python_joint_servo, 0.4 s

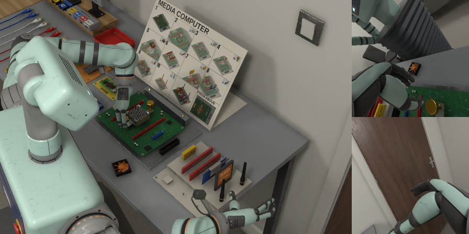R joints 1 14 -12 143 11 -72 111, 440 -177 257, 72 60 -34, 67 -74 11, 81, tips 13 -10 103, 18 89 104, 3 90 105. L joints 21 77 -31 101 141 -98 -74, 335 359 92, 5 -1 -100, 50 87 2, 37, tips 13 -15 104, 18 -64 106, 3 -64 106. Torso joints 290. Base. Camera -85 -733 1306, 34 61 -72, 88 -48 1
right.servo_j([0.012, 0.237, -0.206, 2.504, 0.190, -1.256, 1.941])
right.gripper.move(0.081)
right.move_thumb(0.013, -0.010, 0.103)
right.move_index(0.018, 0.089, 0.104)
right.move_middle(0.003, 0.090, 0.105)
left.servo_j([0.371, 1.349, -0.545, 1.766, 2.469, -1.703, -1.286])
left.gripper.move(0.037)
left.move_thumb(0.013, -0.015, 0.104)
left.move_index(0.018, -0.064, 0.106)
left.move_middle(0.003, -0.064, 0.106)
torso.move(0.290)
base.move(0.000, 0.000, 0.000)

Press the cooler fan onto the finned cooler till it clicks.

right.servo_j([0.014, 0.237, -0.206, 2.503, 0.191, -1.257, 1.941])
left.servo_j([0.151, 1.367, -0.427, 2.007, 2.256, -1.348, -1.238])
left.gripper.move(0.049)
left.move_thumb(0.013, -0.007, 0.104)
left.move_index(0.018, -0.072, 0.106)
left.move_middle(0.003, -0.072, 0.106)
